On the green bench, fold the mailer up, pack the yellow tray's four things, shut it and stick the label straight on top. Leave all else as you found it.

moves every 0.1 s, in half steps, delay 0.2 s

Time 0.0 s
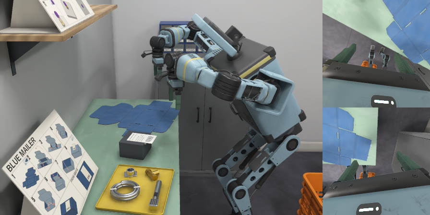C522 R493650747500600500477500597110e550587799 L513645621501600500477500597110e561603563

hold
R500494500 L500494500e493510502
R500478500e506472496 L500478500e487526501
R500460500499500502500e509456493 L500460500499500502500e483524505
R500450500e508450495 L500450500e484514509
R500450500e507450494 L502450501e487502512
R500460500e503454492 L500460500e491496512
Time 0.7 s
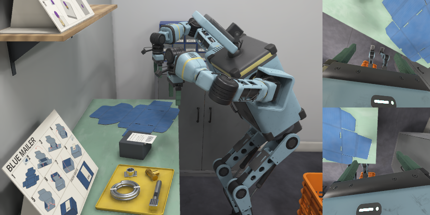C522 R493644747499600500478500597110e551582799 L513638621500600500477500597110e559607563

R500474500e500460496 L498474499e495498509
R500490500501500498500e497470497 L498490499501500498500e495506507
Le496510505
L500504500
hold
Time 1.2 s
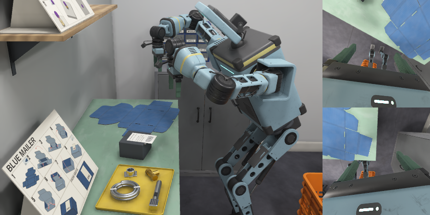C522 R493636747500600500477500597110e551570797 L513631621501600500477500597110e556607566

hold
hold
B502503494
B506509482
B511516467
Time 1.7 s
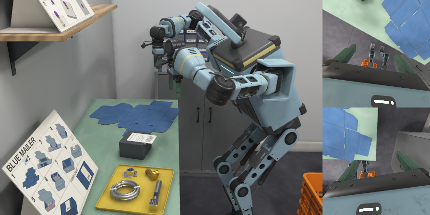C522 R493636747500600500478500597110e551570797 L513631621501600500477500597110e556608566

B516521455
B520526444
B523529438
B524531434
B524531434
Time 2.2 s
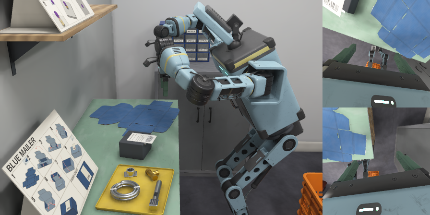C522 R499636755499600500493500600110e563570796 L499631628501600500493500600110e536608566

B523530437
B520526445
B516521454
B512515466
B507509481
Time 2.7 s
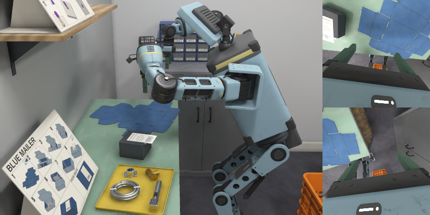C522 R510636764499600500517500599110e582570789 L480631640501600500516500599110e501608573

hold
hold
hold
hold
hold
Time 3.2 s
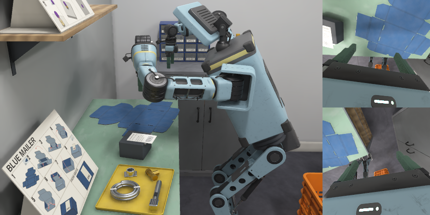C522 R512636766500600500522500598110e587570786 L476631644501600500521500598110e491608576

hold
hold
R501498503499502502500
R502498507
R504498512497504503500
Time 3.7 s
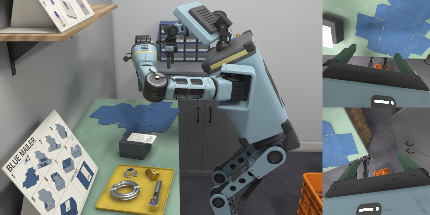C522 R512636767499600500522500598110e587570786 L476631644501600500521500598110e491608576

R505496515496506505500
R506494517495508507500e525506507
R509494521495510507500
R509494522495510509500
R511496523492512510500e536520513
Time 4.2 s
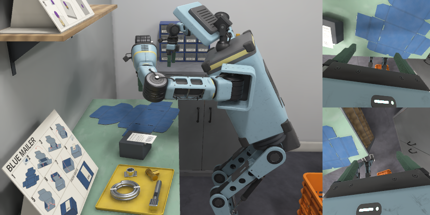C522 R514635770495600497527505596110e591572788 L476631644501600500521500598110e491608576

R511498523491512512500e538522514
R509498522491512512500e539530516
R509500522489514513500e539536516
R508504520486514514500e539544516
R505506515484512513500e537548516
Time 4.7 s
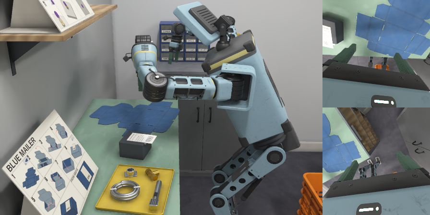C522 R516634777483598490537516591110e601578792 L476631644501600500521500598110e491607576

R503508510484510513500e531552515
R498510506482510515500e529558515
R492512497479508516500e525562513
R486514491479506516500e517566513
R481512482479504516500
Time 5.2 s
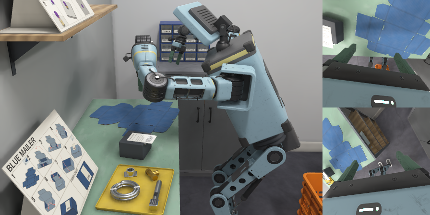C522 R517636780468592477543536583110e611592797 L476631644501600500521500598110e491608576

R475512474479500516500e496574511
R471510464479496516500e485574507
R465510455480494514500e475572506
R460506447482490515500e465568502
R456500435484484515500e451564499
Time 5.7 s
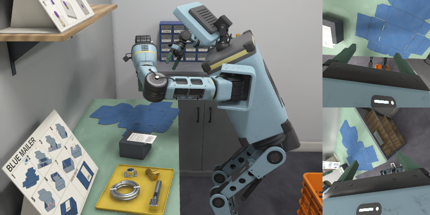C522 R511639773455580459537558573110e611612799 L476631644501600500521500598110e491608576

R457500427486480514500e444558496
R456496422489478513500e434546493
R459494415493472512500e429542489
R463494410498468512500e422530486
R467496405502464511500e417520482
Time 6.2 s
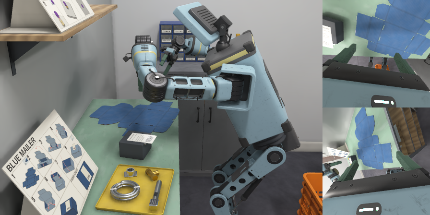C522 R499639754455567441516571569110e597629799 L476631644501600500521500598110e491608576

R473494405509460512500e414510479
R479494407512456513500e413500475
R485498407515454512500e414488473
R492498412519454511500e419478470
R497500416523454513500e421470467
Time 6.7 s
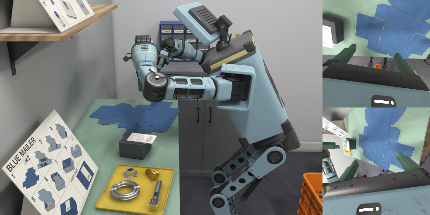C522 R491638727472567431480566573110e573633793 L476631644501600500521500598110e491608576

R500500423525454513500e424462464
R502500430526454512500e432458464
R503500439528458510500e437452462
R506500449528460510500e442450460
R506500455530460511500e451446461
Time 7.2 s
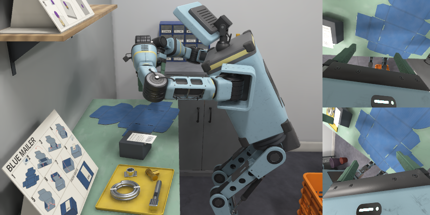C522 R491638706493580441442545568110e552624784 L476631644501600500521500598110e491608576

R505500463529464508500e459444461
R505500470529468508500e463448461
R506502477529470508500e471448464
R504500482527474508500e475448463
R502496488526476505500e479452465
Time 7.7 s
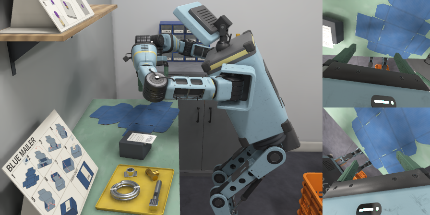C522 R492639695502594465417521552110e538610773 L476631644501600500521500598110e491608576

R501500492524478505500e482460468
R500498496522482504500e488460470
R499496497519486505500
R500498500518488504500e492472476
R499496502514490503500
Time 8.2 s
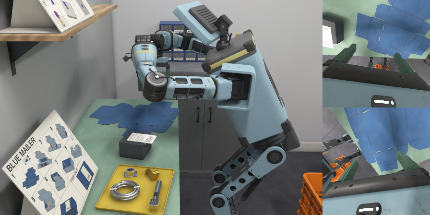C522 R493638692502599488407506537110e533597763 L476631644501600500521500598110e492607576

R500496500512492502500e499478487
R500496500508494501500
R500498500504496500500
hold
hold
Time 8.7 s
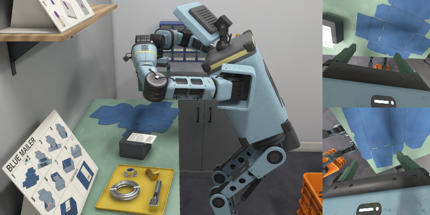C522 R493637692500600499404500529110e531591758 L476631644501600500521500598110e491607576

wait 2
L503500503503500499500
L506502507504498495500
L510504508507496492500
L515504512510494491500e501504492
Re502494501 L520504516511492487500e502502490
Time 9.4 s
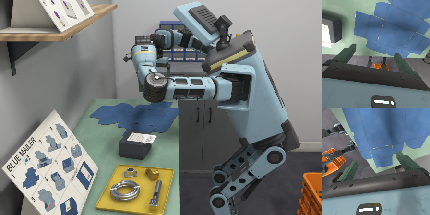C522 R493637692500600500404500529110e531591758 L477631645503600502520498598110e491608576

L525502518513492483500e502502494
L528500521516490480500e502510488
L532500524519488477500e502510490
L535494528520484473500e502512488
L538488529520482469500e504512484
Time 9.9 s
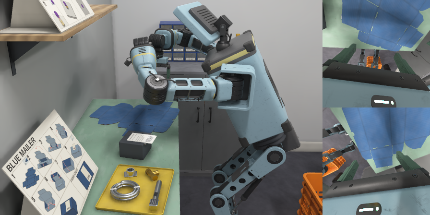C522 R493638692501600500404501529110e531590758 L484632650518597516510483598110e492609574

L542486530520480463500e503516486
L542476530521478461500e504514484
L542468530522476457500e506514485
L540460530521474450500e506516483
L538450531520474446500e507516481
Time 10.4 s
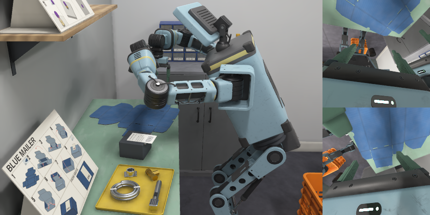C522 R493637692500600500404500529110e531590758 L495627658542582539482465592110e493613570

L532444529518472440500e505518481
L523430525515470435500e508518479
L514424520514470428500e510522478
R500498500 L503416516512470426500e511518476
L487416512510472421500e511522476
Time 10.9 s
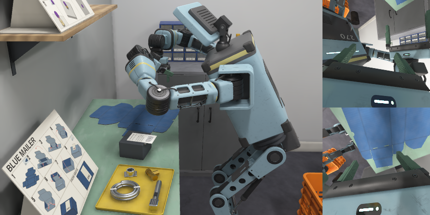C522 R493637692500600500404500529110e531590758 L503611666563542565440474575110e494617565

L471412509508472414500e511518476
L454414504507474411500e510514478
L436420500505476406500e513520477
L418428498504476401500e511516481
L398440494504478397500e511514483
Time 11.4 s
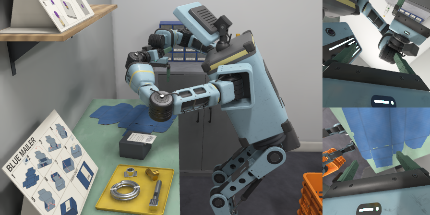C522 R493637692500600500404500529110e532590758 L495587669554487583421528555110e497622559

L386460492503480394500e509514486
L376482489503482393500e509512486
L370506484502484390500
L370530482502486390500
L378556479503486388500
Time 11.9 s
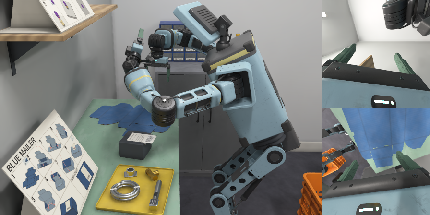C522 R493637692500600500404500529110e532590758 L465576666503454589475585545110e500625554

L387580476502486386500
L403598473503488386500
L424612474504488391500e509510488
L445624476501488392500e508512490
L465630479498488395500e504506495
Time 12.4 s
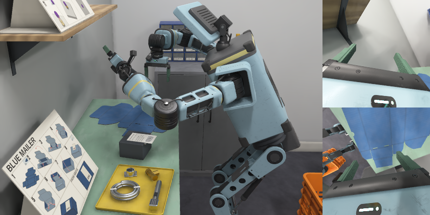C522 R493637692500600500404500529110e532590758 L435596660451478585559564550110e502627551

L485624482495488402500
L498620489492488412500
L507610494486486422500
L511598498479486430500e483482524
L513582499475488442500e479472528
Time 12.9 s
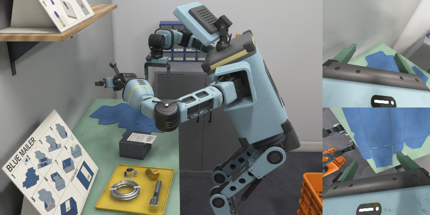C522 R493637692500600500404500529110e532590758 L429630655446533578581495558110e503629551

L517570495472488449500e476472536
L517558494470488455500e477472539
L517548489468486460500e479472539
L519540483468486465500e482472538
L520530480469486469500e486472533
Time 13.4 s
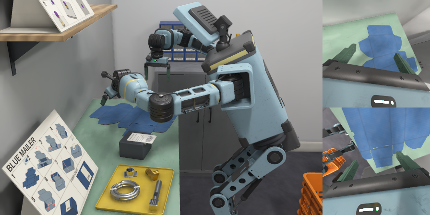C522 R493637692500600500404500529110e532590758 L433651654465574558563473572110e497623559

L519520477470486472500e485468535
L519516477471486474500
L520508475472488477500
L520504475475488480500
L516498478476488483500e496474522
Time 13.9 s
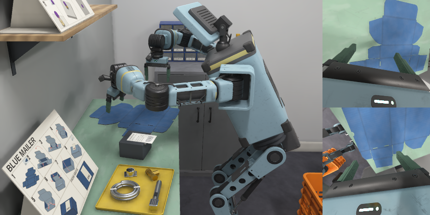C522 R493637692500600500404500529110e531590758 L439657648483594530546480587110e493615568

L514496480478488485500
L513494481481490489500
L511494481483492489500
L510492484486492491500
L509492488489494494500
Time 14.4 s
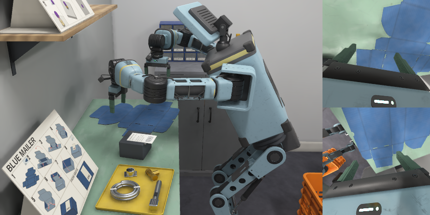C522 R493637692500600500404500529110e532590758 L443657642495599509534493594110e492609575

L507494492491496497500
L505496493492496497500
Le501488503
hold
hold
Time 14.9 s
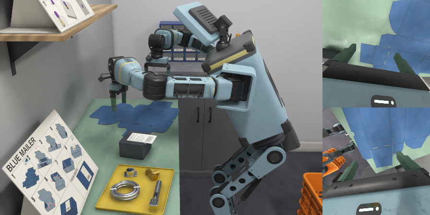C522 R493637692500600500404500529110e532590758 L445655639500600500529500596110e491607578

hold
hold
R492512504502500501475 L500514500500500500460
R481528506 L502534501500500500460
R464552510 L500558500501500498460
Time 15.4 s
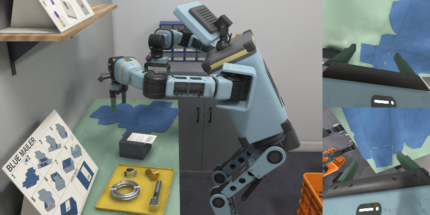C522 R493637692500600500404500529110e532590758 L445655639500600500529500596110e491606578

R450572516 L500574500501500498460
R440588518 L500564500500500500460
R437592520 L499542502500500500460
R440588518 L499520502500500500460
R445578516e487538483 L500506500500500500466
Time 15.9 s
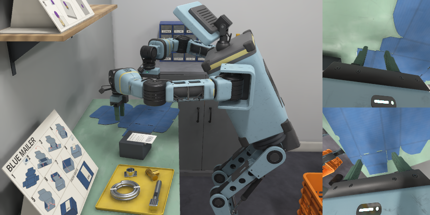C522 R480656696501600500404500529085e528599757 L445671639500600500529500596041e491614577

R459558513
R476534508
R489514502
hold
R500500500
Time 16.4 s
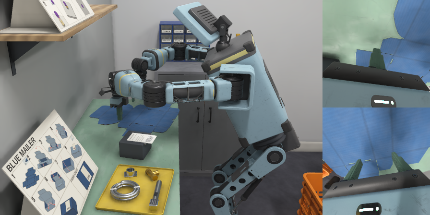C522 R469672700500600500404500529085e524609752 L445672639501600500529500596000e491615577

hold
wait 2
R502512501 L500512500
R502526501 L501528503e499506504
R501540503 L501542503
R501548503 L499546502
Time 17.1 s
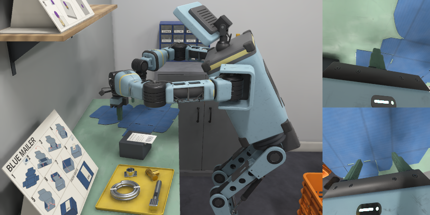C522 R469673700500600501404500529085e524610752 L445673639501600500529500596000e491616577

R501546503 L499544502
R502534501 L499534502
R502526501 L500528500
R500520500e502504501 L500522500
R500520500e502502501 L498516499
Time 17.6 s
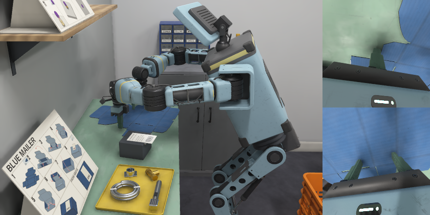C522 R469684700500600500404500529085e524617752 L445685640501600500529500596000e491621579

hold
hold
R500524500 L503508510
R500526500 L508500520500498500500
L508500520
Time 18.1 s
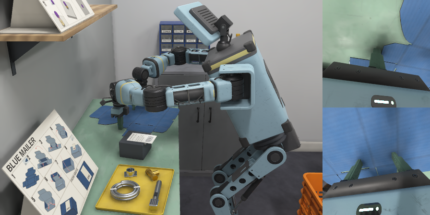C522 R469685700500600500404500529085e524616752 L445686640500600500529500596000e491622579

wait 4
L501500509
L500500511
L500492511
L502484511
L501476513
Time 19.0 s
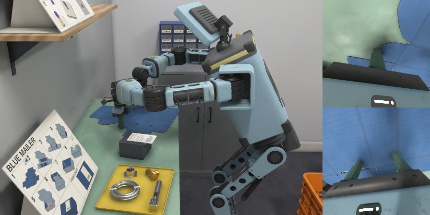C522 R469685700500600500404500529085e524616752 L446686641500600499528501596000e491622580

L503472516
L505466521
L507466528e497476514
L509470533
L510478538
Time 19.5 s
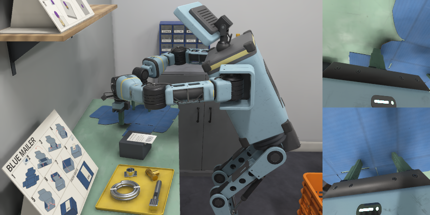C522 R469685700500600500404500529085e524616752 L447679643500600499528501596000e490619581

L512488547
L515498557
L512502555
L511508551
L509518544
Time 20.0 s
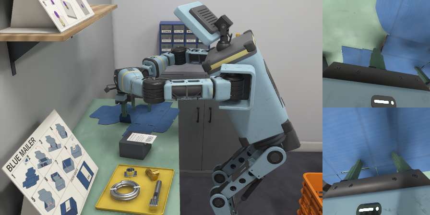C522 R469685700500600500404500529085e524616752 L450673653500600500528500596000e490615588

L509526540
L507532532
L505534527
L502532518
L500526511e500504511
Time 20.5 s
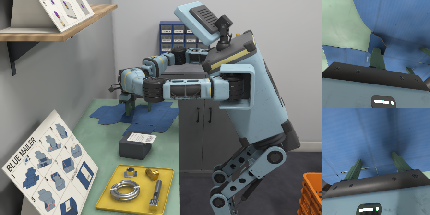C522 R469685700500600500404500529085e524616752 L453677664500600500528500596000e490618597

L499516504
hold
hold
hold
hold
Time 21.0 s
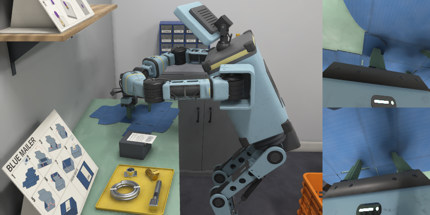C522 R469685700500600500404500529085e524616752 L454683668500600500528500596000e490620600

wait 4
L496504500
L494504500
hold
hold
L497504501
L496502499
